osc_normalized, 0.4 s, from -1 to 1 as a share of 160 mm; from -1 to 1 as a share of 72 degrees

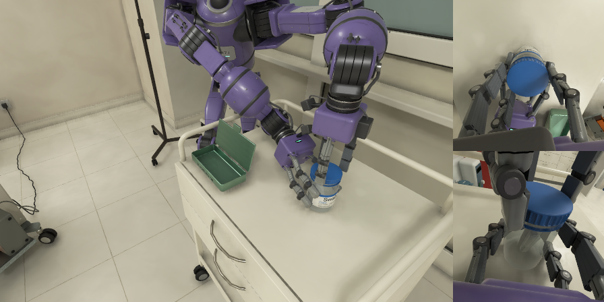R 750 382 769, 77 55 -32, 58 -82 0, 69. L 751 382 842, 0 0 -100, 89 -46 0, 67. Camera 1271 258 1259, -79 -18 -59, -20 98 -4

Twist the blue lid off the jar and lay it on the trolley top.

[0.000, 0.000, 0.000, 0.000, 0.000, 0.000, 0.08, 0.001, 0.008, 0.003, 0.006, -0.004, 0.587, 0.11]
